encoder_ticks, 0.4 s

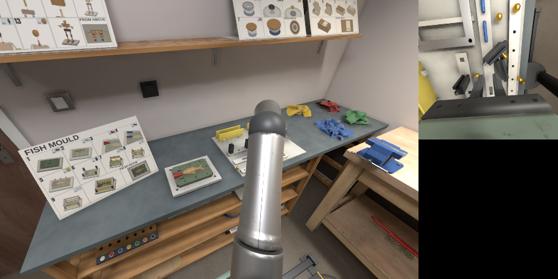R joints 35 47 -9 66 7 68 46, 536 -417 940, -1 1 -100, -100 0 1, 20. Torso joints 485. Base. Camera 12 114 1511, 73 -33 -60, -41 -91 0
2450,2584,1948,2797,2129,2823,2571,20,485,0,0,2048

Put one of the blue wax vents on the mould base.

2538,2743,1947,2509,2139,2948,2517,20,485,0,0,2048
